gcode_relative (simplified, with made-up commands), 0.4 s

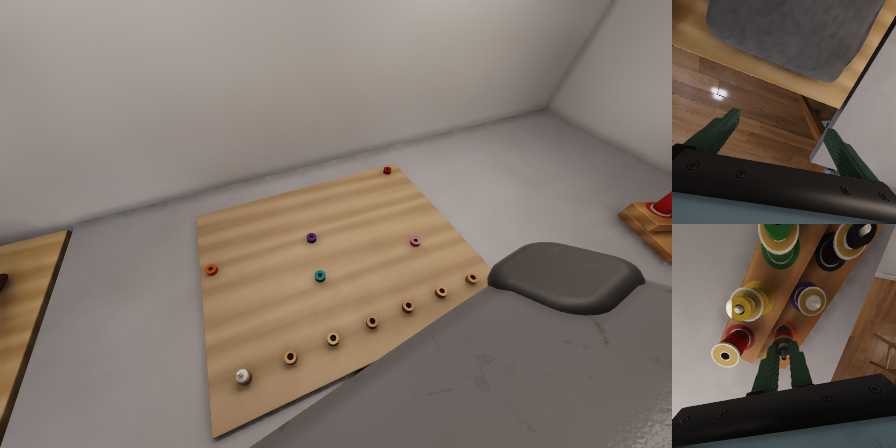R 113 -789 90, 0 0 -100, -97 -26 0, 14. L 351 507 181, 0 0 -100, 0 -100 0, 110. Base. Head -30 50. Camera 207 -38 419, 56 -32 -77, -50 -87 0

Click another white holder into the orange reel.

T1 G91 G1 X0.0 Y0.1 Z-8.0 A0.0 B0.0 C0.0 S0.5
